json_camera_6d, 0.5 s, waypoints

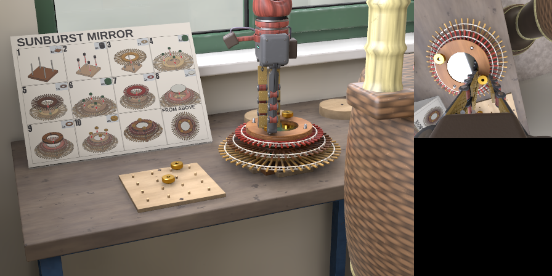R 128 -35 1176, 2 94 33, 7 33 -94, 23. Camera 474, -3 -94 -33
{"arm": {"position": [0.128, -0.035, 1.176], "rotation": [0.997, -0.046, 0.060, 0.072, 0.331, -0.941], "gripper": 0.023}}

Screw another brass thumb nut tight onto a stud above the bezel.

{"arm": {"position": [0.128, -0.035, 1.177], "rotation": [0.811, 0.174, -0.558, -0.584, 0.287, -0.759], "gripper": 0.017}}
